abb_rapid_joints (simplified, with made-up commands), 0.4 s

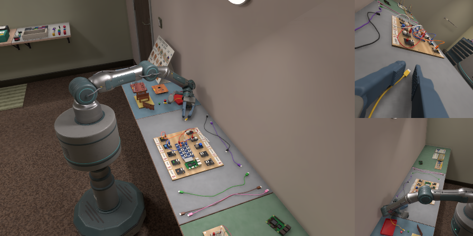R joints 8 84 45 -42 102 -48, 571 -242 32, -71 -56 -41, -68 70 21, 21. Torso joints 221. Base. Camera -439 -1294 1063, 54 60 -58, 73 -68 -3
MoveAbsJ [8.1,84.4,45.3,-42.4,102.4,-48.0], v10, fine, tool0;
g_MoveTo 20.8;
Set_torso [221.4];
Set_base [0.0,0.0,0.0];

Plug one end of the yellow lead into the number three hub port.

MoveAbsJ [8.7,85.3,45.6,-43.1,101.1,-48.0], v40, fine, tool0;
g_MoveTo 23.8;
Set_base [-0.1,-0.1,0.0];
